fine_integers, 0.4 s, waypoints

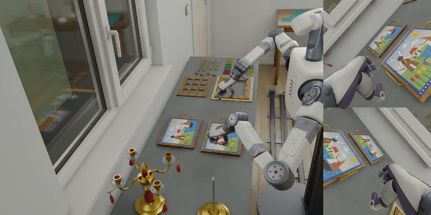R 423 -305 123, 0 0 -100, 96 28 0, 33, tips 15 14 109, 15 80 110, 7 44 74, -10 40 66, -21 39 59. L 468 107 101, 0 0 -100, -90 43 0, 29, tips 16 -17 107, 16 -77 107, 6 -43 74, -10 -41 66, -21 -39 59. Base. Camera 473 1370 1126, 17 -83 -53, -98 -15 -9
42295,-30488,12273,18854,25125,84,3287,1502,1381,10901,1535,7978,10964,668,4359,7376,-997,3997,6584,-2141,3925,5939,46756,10743,10120,-16735,26584,-74,2874,1561,-1651,10703,1636,-7708,10741,617,-4342,7397,-998,-4064,6575,-2105,-3911,5913,0,0,0

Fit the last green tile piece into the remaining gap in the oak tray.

42298,-30517,12250,18858,25123,72,3328,1495,1363,10898,1494,7986,10962,667,4433,7328,-1001,3987,6577,-2113,3918,5895,48997,16728,12291,-15009,27581,-89,2909,1503,-1647,10699,1634,-7713,10736,619,-4335,7392,-1005,-4048,6569,-2069,-3918,5922,-2,-15,0
